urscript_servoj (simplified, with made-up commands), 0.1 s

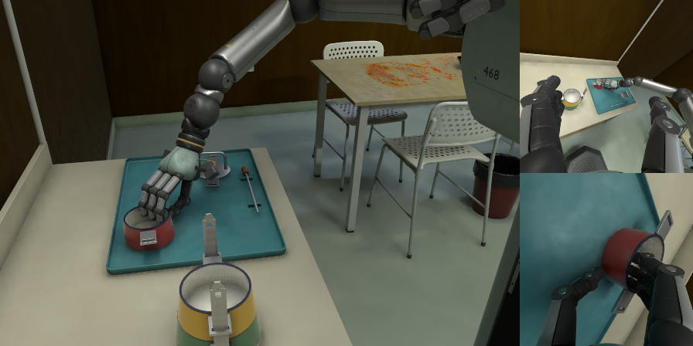R joints 90 52 -118 85 -27 5 86, 677 -278 26, 44 36 -82, 63 52 57, 31, tips 0 -12 144, 23 37 147, 0 37 147, -23 37 147. L joints 117 72 -51 144 -67 16 -104, 412 131 531, 66 -62 -42, -50 -79 37, 126, tips 0 76 145, 23 -74 147, 0 -74 147, -23 -74 147. Torso joints 772. Base. Camera 700 544 565, -24 -84 -48, -96 27 0
right: servoj([1.5693, 0.9074, -2.0580, 1.4814, -0.4726, 0.0928, 1.5042])
right: rq_move(193)
right: set_thumb([0.000, -0.012, 0.144])
right: set_index([0.023, 0.037, 0.147])
right: set_middle([0.000, 0.037, 0.147])
right: set_ring([-0.023, 0.037, 0.147])
left: servoj([2.0423, 1.2617, -0.8835, 2.5060, -1.1630, 0.2742, -1.8081])
left: rq_move(0)
left: set_thumb([0.000, 0.076, 0.145])
left: set_index([0.023, -0.074, 0.147])
left: set_middle([0.000, -0.074, 0.147])
left: set_ring([-0.023, -0.074, 0.147])
set_torso([0.772])
set_base([0.000, 0.000, 0.0000])

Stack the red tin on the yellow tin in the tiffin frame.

right: servoj([1.5677, 0.9060, -2.0581, 1.4801, -0.4720, 0.0936, 1.5046])
right: rq_move(211)
right: set_thumb([0.000, -0.004, 0.141])
right: set_index([0.023, 0.031, 0.146])
right: set_middle([0.000, 0.031, 0.146])
right: set_ring([-0.023, 0.031, 0.146])
set_base([0.000, 0.000, 0.0002])
